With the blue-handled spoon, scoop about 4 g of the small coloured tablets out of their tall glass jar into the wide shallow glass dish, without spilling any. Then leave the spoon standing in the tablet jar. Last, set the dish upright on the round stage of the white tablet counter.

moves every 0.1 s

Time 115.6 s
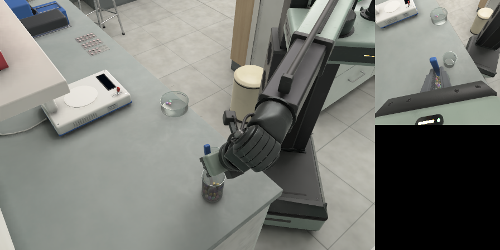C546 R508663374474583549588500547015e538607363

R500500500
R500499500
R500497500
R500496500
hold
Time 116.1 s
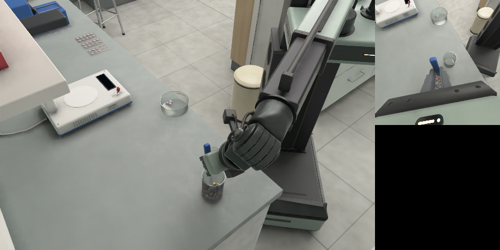C546 R508662374474583549588500547015e538606363

hold
hold
hold
hold
hold
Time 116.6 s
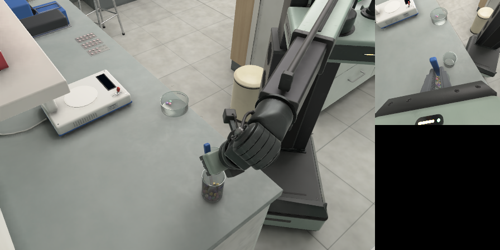C546 R508662374474584549588500547015e538606363

R500502501499500499500
R501503501498500498500
R501504501497500499500
R500503501497500499500
hold
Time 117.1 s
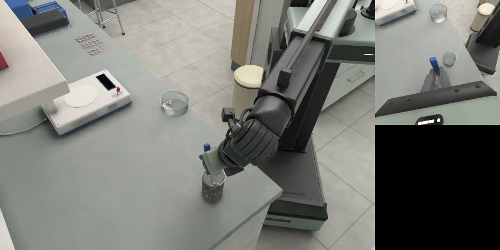C546 R509663374476586546588500547015e537606365

hold
hold
hold
hold
R500498500
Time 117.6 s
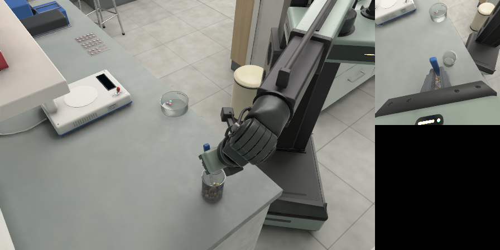C546 R509664374476586545588500547015e537606365

R500497500
hold
hold
hold
hold
